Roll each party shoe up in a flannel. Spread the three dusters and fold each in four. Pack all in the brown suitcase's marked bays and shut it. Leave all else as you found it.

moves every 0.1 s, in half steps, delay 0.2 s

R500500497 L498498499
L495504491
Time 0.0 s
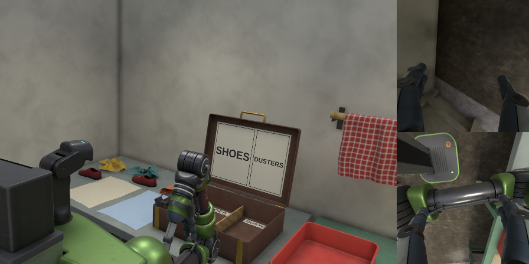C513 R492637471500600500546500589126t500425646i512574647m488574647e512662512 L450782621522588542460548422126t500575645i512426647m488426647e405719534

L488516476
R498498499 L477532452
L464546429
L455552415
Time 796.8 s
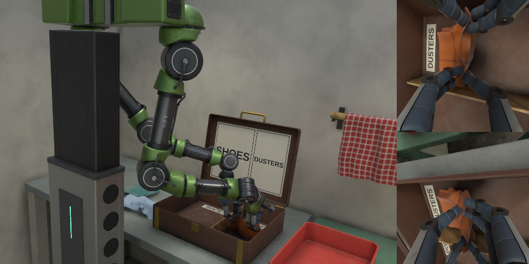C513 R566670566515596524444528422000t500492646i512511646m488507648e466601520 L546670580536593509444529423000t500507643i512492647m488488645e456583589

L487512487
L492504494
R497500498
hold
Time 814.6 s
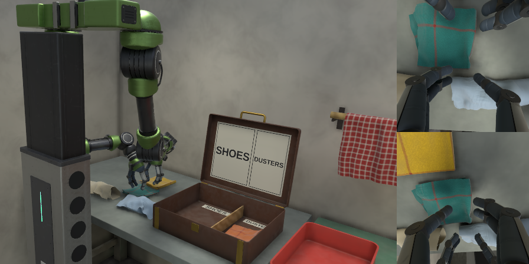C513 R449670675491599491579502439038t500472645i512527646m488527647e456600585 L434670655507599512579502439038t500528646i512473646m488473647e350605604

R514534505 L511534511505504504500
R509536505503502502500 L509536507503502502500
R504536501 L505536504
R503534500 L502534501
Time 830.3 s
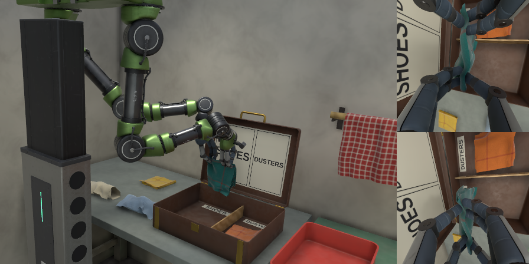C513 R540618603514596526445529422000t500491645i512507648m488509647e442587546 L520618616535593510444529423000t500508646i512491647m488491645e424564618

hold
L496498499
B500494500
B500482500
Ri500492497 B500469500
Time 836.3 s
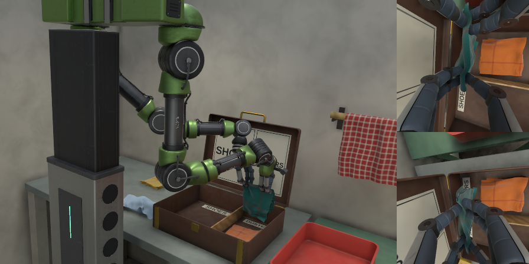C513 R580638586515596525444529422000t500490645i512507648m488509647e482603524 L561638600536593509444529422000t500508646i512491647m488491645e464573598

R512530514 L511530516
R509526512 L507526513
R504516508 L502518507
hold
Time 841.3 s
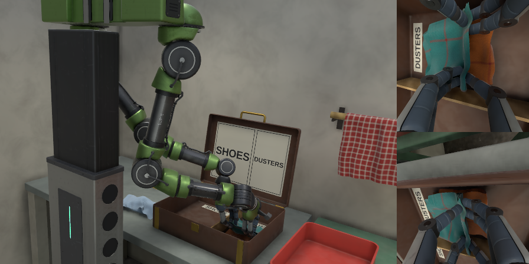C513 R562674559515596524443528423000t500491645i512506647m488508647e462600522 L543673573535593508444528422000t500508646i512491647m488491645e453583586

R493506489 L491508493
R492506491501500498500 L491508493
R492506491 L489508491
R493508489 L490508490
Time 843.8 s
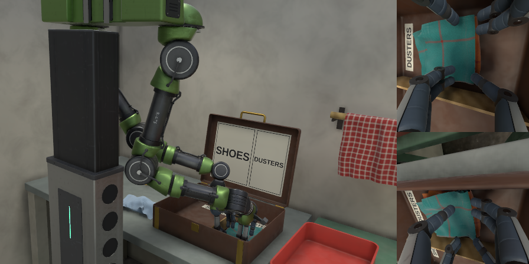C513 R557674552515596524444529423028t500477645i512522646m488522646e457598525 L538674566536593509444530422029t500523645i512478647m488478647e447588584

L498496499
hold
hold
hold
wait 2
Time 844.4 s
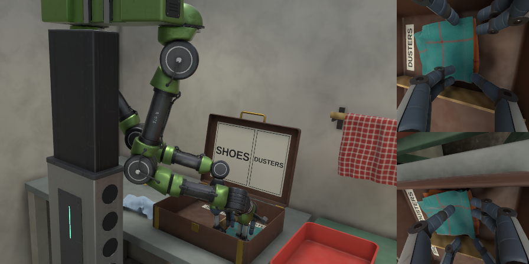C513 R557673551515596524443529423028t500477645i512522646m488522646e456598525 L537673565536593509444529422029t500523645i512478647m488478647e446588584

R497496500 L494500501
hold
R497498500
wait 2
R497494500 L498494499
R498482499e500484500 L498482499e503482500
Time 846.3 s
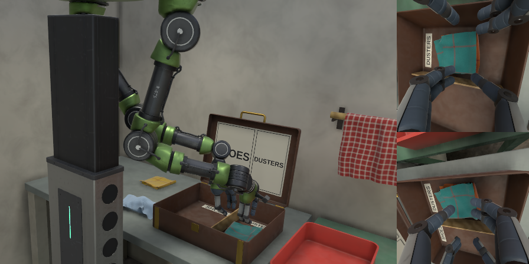C513 R557652551515596524443529423028t500477645i512522646m488522646e456578525 L537653566536593509444529422029t500523645i512478647m488478647e445568584

hold
hold
L490494510499494502500t500505501i500495500m500495500
L480490523498488503500
L469484540496478505500t500504500
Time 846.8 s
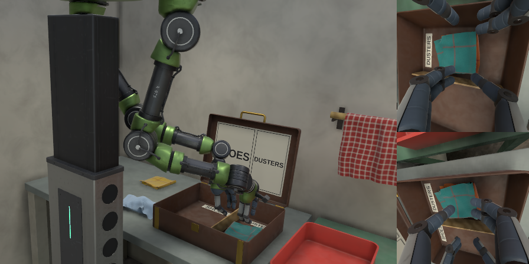C513 R557652551515596524443529423028t500477645i512522646m488522646e456578525 L537652566536593509444529422029t500523645i512478647m488478647e445568584

L460480552495470506500
L455476559492464507500
L451476560492464507500
L451478560492462507500
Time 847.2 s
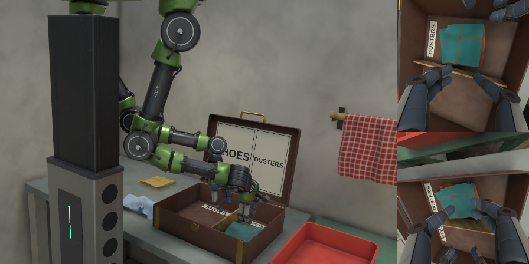C513 R557652551515596524443529423028t500477645i512522646m488522646e456578525 L532650572531594512454526415038t500528645i512473647m488473647e440571586

L449480559492462507500
L446484554491462505500
L442488552492462504500
L441490550492462504500
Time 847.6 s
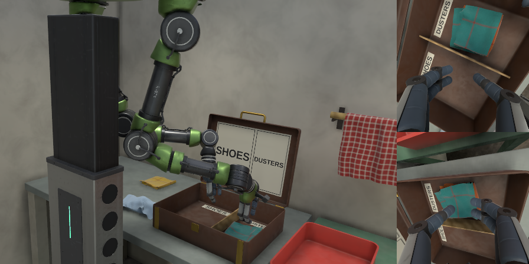C513 R557652551515596524443529423028t500477645i512522646m488522646e456578525 L524646583525596513474520405038t500528645i512473647m488473647e430576590

R497498500 L438492551493460502500
R501500506 L438492548493460502500
R506506515 L438492548492460501500
R513512525 L439490549492462501500
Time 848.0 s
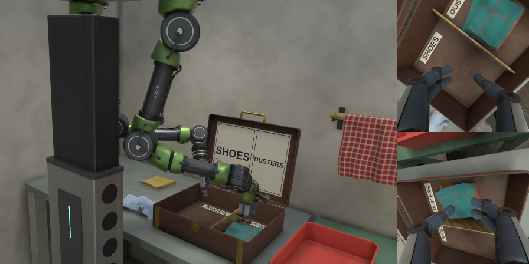C513 R557652551515596524443529423028t500477645i512522646m488522646e456578525 L513645592520597513496514401038t500528645i512473647m488473647e419579592

R517516533 L439492549492462501500
R519518537501500498500 L439492549493462502500
R522518540 L439492549492460504500
R521520542 L438492548493460502500
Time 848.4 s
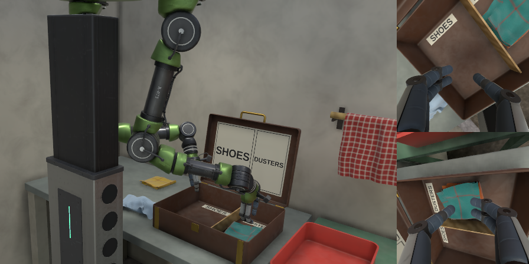C513 R559655556515596524443529423028t500477645i512522646m488522646e459578523 L503643601516598512519509402038t500528645i512473647m488473647e408582592

R521520542 L436494547494462501500
R521522539 L435496545494464501500
R520524536 L433498544496464499500
R517528533 L433498544496464499500
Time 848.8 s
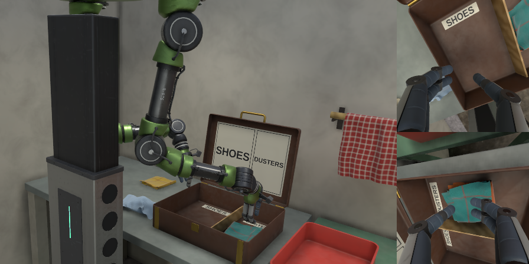C513 R563658563516596525444529423028t500477645i512522646m488522646e464580521 L492642609512599511542505409038t500528645i512473647m488473647e398582590

R516532532503498500500 L433500544497464500500
R512538527 L433500544497464500500
R513542523 L433500544498464499500
R511544519500500500500 L431498543498464499500
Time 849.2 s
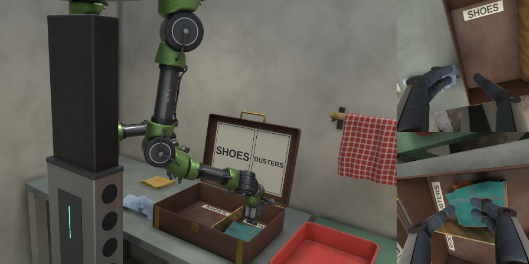C513 R567664569516595525444530423028t500477645i512522646m488522646e471581521 L481642617510599510560502420038t500528645i512473647m488473647e389582586

R511542516 L433498541498466499500
R507538513 L443498534498470499500
R505530509 L456500527498478499500
L473500515500486500500
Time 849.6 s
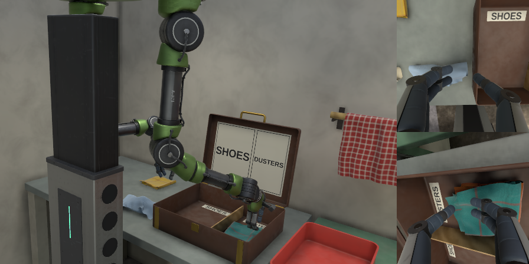C513 R569671573516595525444530423028t500477645i512522646m488522646e477582522 L470642625509599510576500435038t500528645i512473647m488473647e383581580

R499506502 L487500507
hold
hold
hold
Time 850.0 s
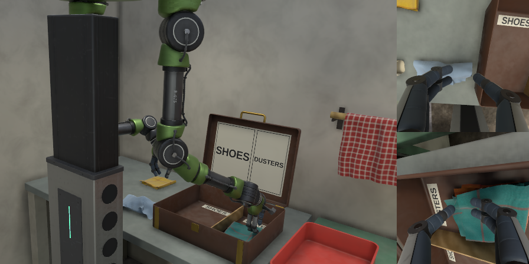C513 R569675574516595525444530423028t500477645i512522646m488522646e480582523 L465642628508599511581500441038t500528645i512473647m488473647e381580577

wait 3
L500498497
hold
hold
L498500499
hold
hold
R500502500
R500506500
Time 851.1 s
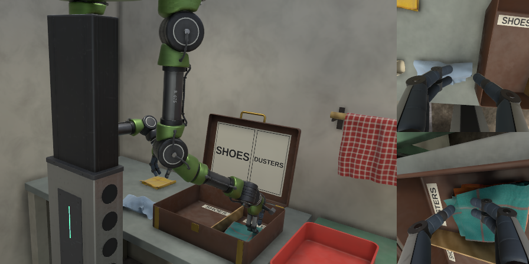C513 R569675574516595525444530423028t500477645i512522646m488522646e480582523 L465642627508599511581500441038t500528645i512473647m488473647e381580577

R498510499
R500514497
R500516497
R500516497
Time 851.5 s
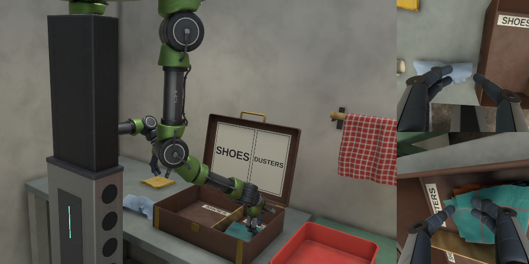C513 R569676574516595525444530423028t500477645i512522646m488522646e481582523 L465642627508599511581500441038t500528645i512473647m488473647e381580577

R500514497
R498510496
R498506499
hold
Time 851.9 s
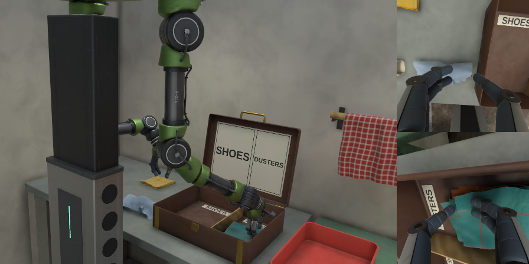C513 R570679574516595525444530423028t500477645i512522646m488522646e483582524 L465642627508599511581500441038t500528645i512473647m488473647e381580577

R498500499
hold
hold
hold
Ri500500501
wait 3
Ri500501500
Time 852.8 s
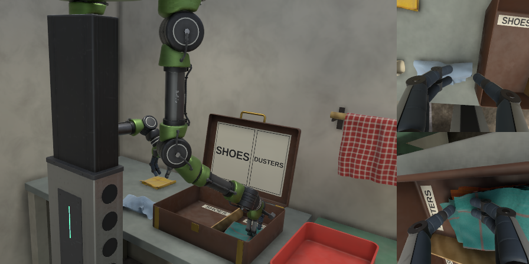C513 R569679574516595525444530423028t500477645i512522647m488522646e483582524 L465642627508599511581500441038t500528645i512473647m488473647e381580577

hold
Ri500502500
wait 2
R502500501
R502500504
R502500507
R501500508
R503500510
R503500510
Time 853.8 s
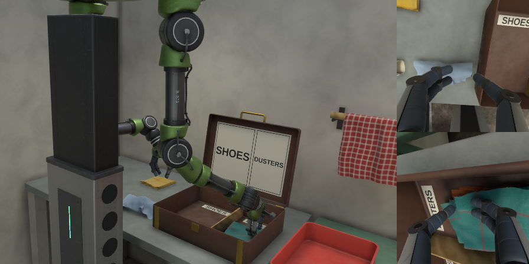C513 R570680574516595525444530423028t500477645i512522647m488522646e484582524 L465642627508599511581500441038t500528645i512473647m488473647e381580577

R504500508
R502498507
R502498507
R501498508
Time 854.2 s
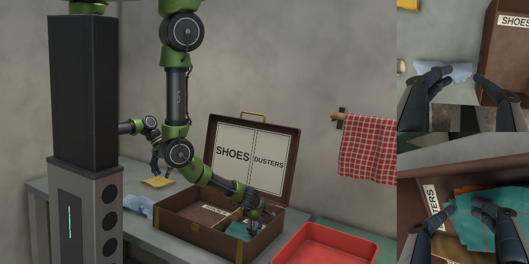C513 R571680576516595525444530423029t500477645i512523647m488522646e485582525 L465642627508599511581500441038t500528645i512473647m488473647e381580577

R503500510i500499500
R501500508
R501500506
hold
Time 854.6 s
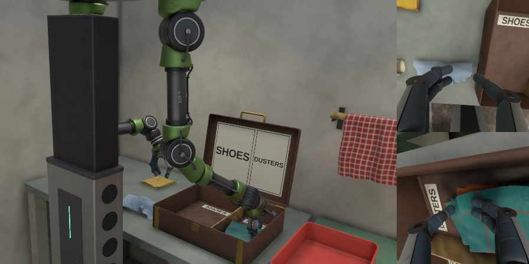C513 R571680578516595525444530423028t500477645i512523647m488522646e486582525 L465642627508599511581500441038t500528645i512473647m488473647e381580577

R500498500
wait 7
Ri500499499
hold
hold
hold
Ri500501500
R502498501i500501501
R503498502
R505498504
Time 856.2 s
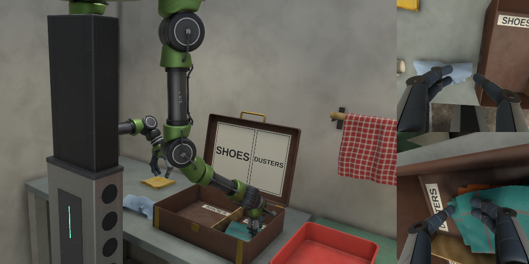C513 R572680578516595525444530423028t500477645i512521646m488522646e487582525 L465642627508599511581500441038t500528645i512473647m488473647e381580577

R506498505
R506498505
R506498505i500499500
R505498506
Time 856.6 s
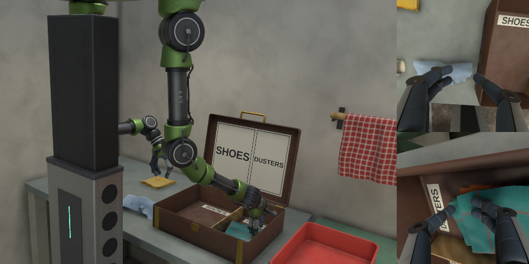C513 R572680579516595525444530423028t500477645i512523647m488522646e488582526 L465642627508599511581500441038t500528645i512473647m488473647e381580577

R505498506
hold
hold
hold
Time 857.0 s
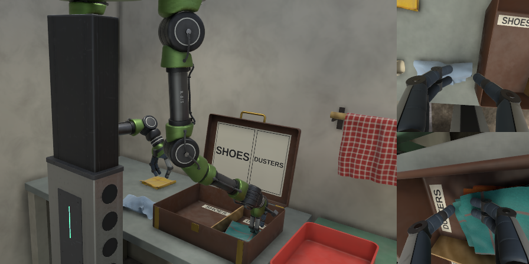C513 R574680580516595525444530423028t500477645i512522647m488522646e489582526 L465642627508599511581500441038t500528645i512473647m488473647e381580577

R498486499t500495500i500505500m500505500
R498474499
R494456498499500502500
R490444497499498502500
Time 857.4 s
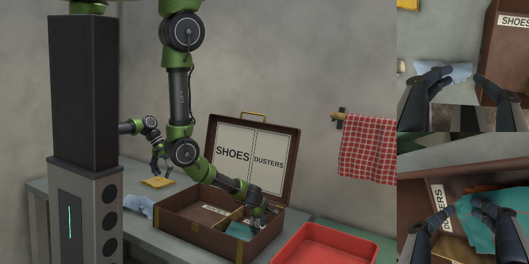C513 R574679580516595525444530423032t500475645i512524647m488524646e489582526 L465642627508599511581500441038t500528645i512473647m488473647e381580577

R482436497496494502500
R476436494496494502500
R473436492495492504500
R472438491496492505500
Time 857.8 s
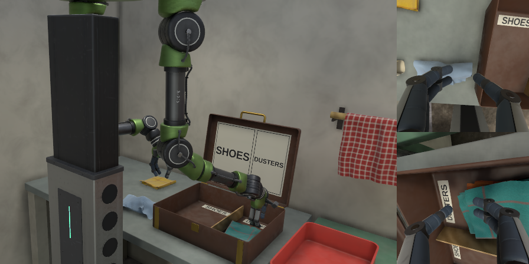C513 R572669580514596524445528421038t500472645i512527647m488527646e484582524 L465642627508599511581500441038t500528645i512473647m488473647e381580577

R478448493496494505500
R481460495498496503500
R487476497
hold
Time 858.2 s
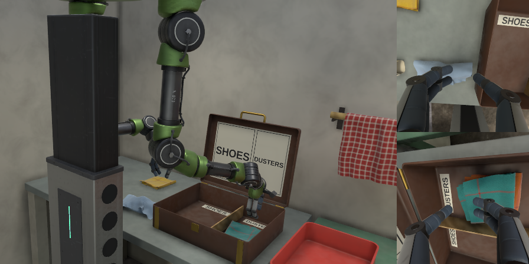C513 R568660579511597522448525418038t500472645i512527647m488527646e477582522 L465642627508599511581500441038t500528645i512473647m488473647e381580577

hold
hold
R488488506499492502500 L501492498
R475474513499484502500 L502486497
R457456523498474503500 L505476496
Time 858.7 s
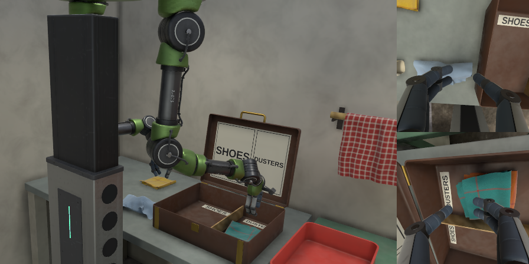C513 R567657579511597522448524418038t500472645i512527647m488527646e476582521 L465642627508599511581500441038t500528645i512473647m488473647e381580577

R442444529496468505500 L505468496
R433436534495464506500 L508464496
R431434537495462506500 L508462496
R431434540495460506500 L508462496
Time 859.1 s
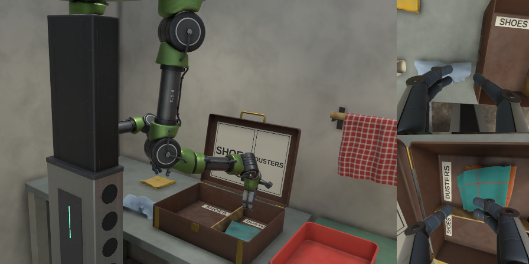C513 R561651582506597522459522412038t500472645i512527647m488527646e474582519 L466639627508599511581500441038t500528645i512473647m488473647e381580577

R431436543495460506500 L508462496
R431440547494460505500 L509462495
R431444553494458505500 L509462495
R430446557492458504500 L509462495
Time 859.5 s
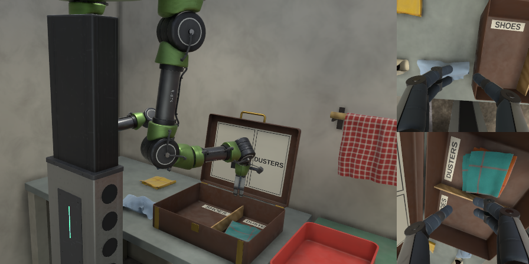C513 R549640589499598519480518404038t500472645i512527647m488527646e473581517 L468632627508599511581500441038t500528645i512473647m488473647e381581578

R432448559493458502500 L508462496
R432448559493458502500 L508462496
R432448559493458502500 L508462496
R431448560492458504500 L509462495
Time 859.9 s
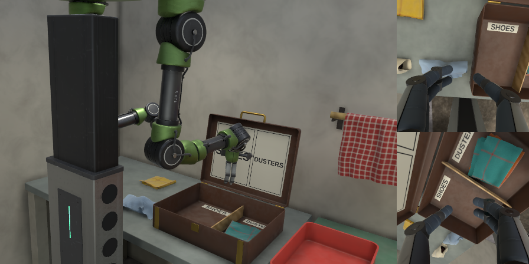C513 R537631599493599513504513401038t500472645i512527647m488527646e477582517 L470626626508599511581500441038t500528645i512473647m488473647e382581579

R431448560492458504500 L509462495
R432448561492458504500 L508462496
R432450561493460502500 L508462496
R433452564496462502500 L508462496
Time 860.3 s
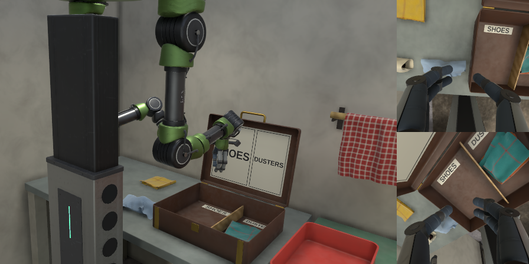C513 R525622609490599505529508405038t500472645i512527647m488527646e483582522 L472620625508599511581500441038t500528645i512473647m488473647e384581581

R433454564496464502500 L509462495
R433456567496464502500 L509460495
R433458567496464499500 L509462495
R435458568496464499500 L509462495
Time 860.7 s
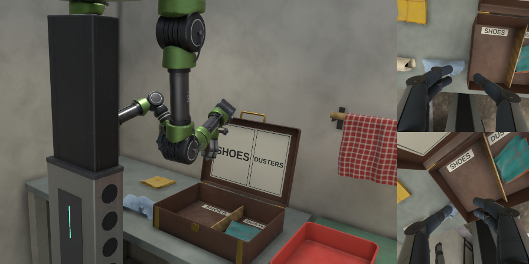C513 R514614620488599499550505414038t500472645i512527647m488527646e489582532 L473613625508599511581500441038t500528645i512473647m488473647e386582583

R435458568496466499500 L508462496
R435458568496466499500 L509462495
R434460565498466499500 L508462496
R443466557498472499500 L506468495
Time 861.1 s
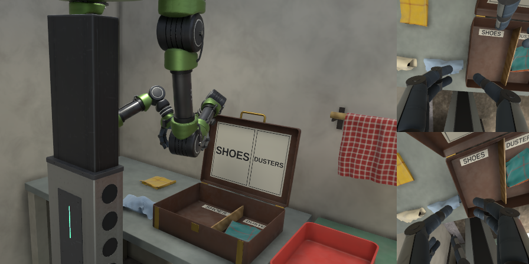C513 R502607632490599493568502426038t500472645i512527647m488527646e493580546 L475607624508599511581500441038t500528645i512473647m488473647e389582585

R456472544498478499500 L504474495
R473482525
R488490509500494500500 L501494496
hold
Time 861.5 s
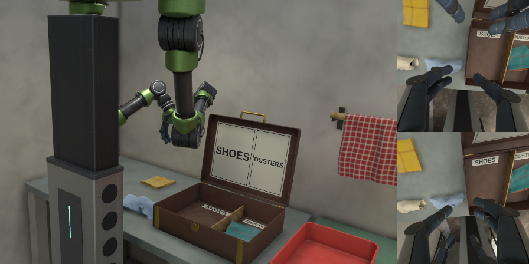C513 R493601643493599490580500439038t500472645i512527647m488527646e493576558 L476601624508599511581500441038t500528645i512473647m488473647e392582587

hold
hold
hold
hold
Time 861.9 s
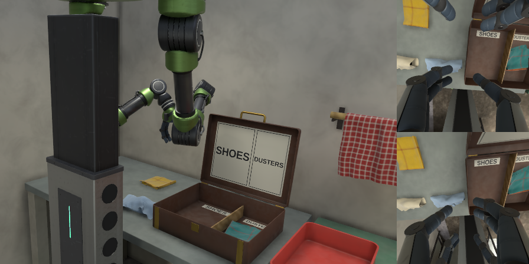C513 R491600644493599490581500442038t500472645i512527647m488527646e493575560 L477600624508599511581500441038t500528645i512473647m488473647e392582587

L498498499 B500502500
B500510500
B500522500
R493500502500500500500 B500533500
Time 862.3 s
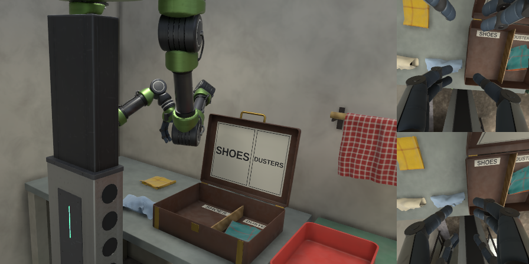C513 R491600644493599490581500442038t500472645i512527647m488527646e493575560 L476600624508599511581500441038t500528645i512473647m488473647e392582587

L488500506498498499500 B500543500
B500551500
B500557500
B500560499
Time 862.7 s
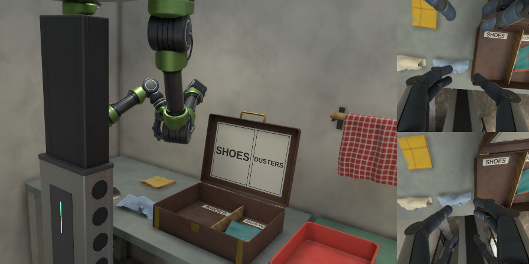C513 R479600653492599490581500442038t500472645i512527647m488527646e482575568 L465600633507599511581500441038t500528645i512473647m488473647e381582594

R501498496 B500561499
B500559500
B500556500
B500551500
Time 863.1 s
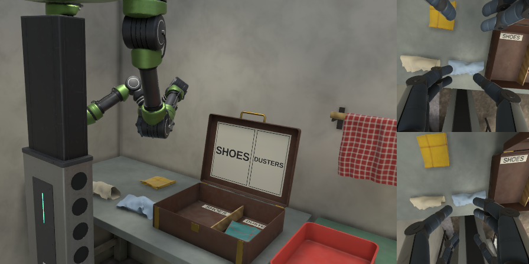C513 R458600668492599490581500441038t500472645i512527647m488527646e462575582 L443600648508599510581500442038t500528645i512473647m488473647e361582610

B500544500
B500535500
B500525500
B500513500
